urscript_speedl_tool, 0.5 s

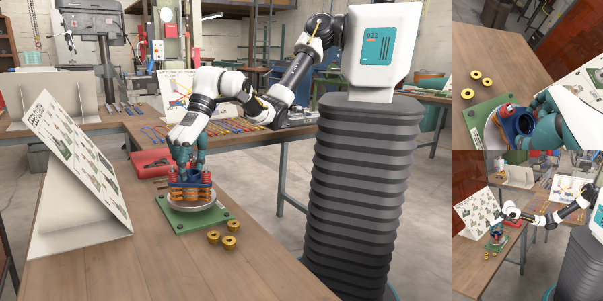R -79 272 637, 1 100 0, -53 0 -85, 25, tips 14 19 124, 14 75 126, 6 45 63, -10 43 56, -22 42 51. Base. Camera 373, 0 33 95, 100 -1 0

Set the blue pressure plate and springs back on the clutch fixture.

speedl(in_tool([0.000, 0.001, -0.001, 0.00, 0.00, 0.00]), a=5)
rq_move(143)
set_thumb([0.002, -0.029, 0.001])
set_index([0.001, 0.029, 0.001])
set_middle([0.000, 0.000, 0.014])
set_ring([0.001, -0.002, 0.012])
set_little([0.000, -0.003, 0.010])
set_base([0.000, 0.000, 0.000])
